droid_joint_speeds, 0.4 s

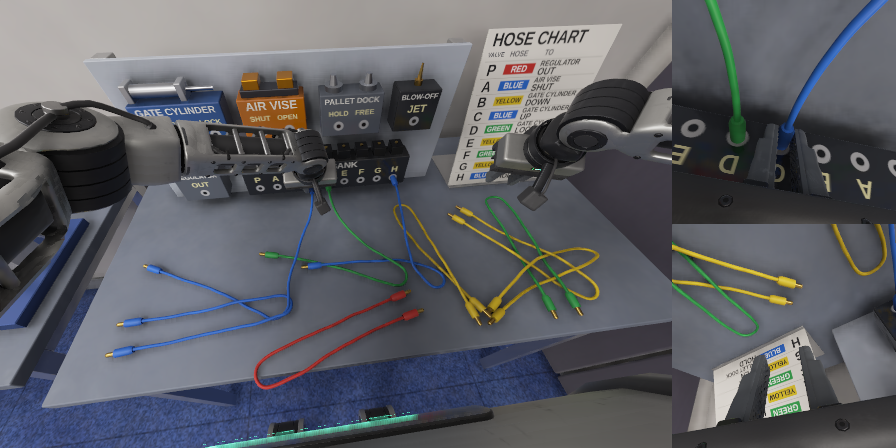R joints 111 79 -121 120 60 -66 69, 448 -379 179, 47 -17 -87, 34 94 0, 30. L joints 84 3 -113 66 62 -57 78, 586 -4 63, 49 0 -87, 0 100 0, 13. Torso joints 465. Base. Head -7 52. Camera 114 -9 511, 61 -8 -79, -12 -99 0

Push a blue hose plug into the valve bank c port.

[0.00, -0.01, 0.00, -0.01, 0.00, 0.01, 0.00, 0.72, -0.01, -0.03, 0.02, -0.08, 0.03, 0.01, -0.07, 1.00, 0.000, 0.000, 0.000, 0.000, 0.00, 0.00]
